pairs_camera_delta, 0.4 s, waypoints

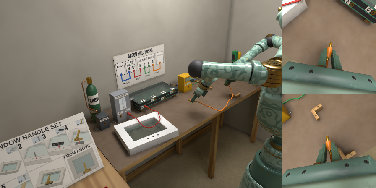R 678 -79 1539, -5 58 81, 97 -18 18, 14. L 357 41 1342, -34 69 63, 54 -41 74, 14. Base. Camera 749, -9 -90 -43

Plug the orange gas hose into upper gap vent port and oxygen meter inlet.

R: position x=-27 y=+5 z=-24 rotation rx=-2.0 ry=-15.6 rz=-7.6 grip=-14 | L: position x=+1 y=-9 z=-7 rotation rx=+2.0 ry=+15.6 rz=+7.4 grip=-13 | base forward=+0 left=+0 turn_left=+0.0
